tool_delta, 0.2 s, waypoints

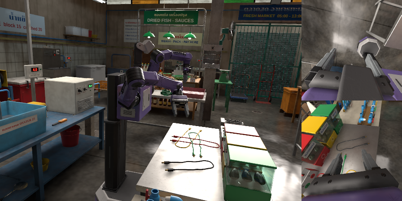R 192 338 1160, 9 63 -77, -99 -1 -13, 60. L 328 245 1936, 0 100 0, -25 0 -97, 94. Base. Camera 1357, 1 22 97, 100 -5 0

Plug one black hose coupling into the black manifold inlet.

R503510536482489516500 L500500500 B500500500
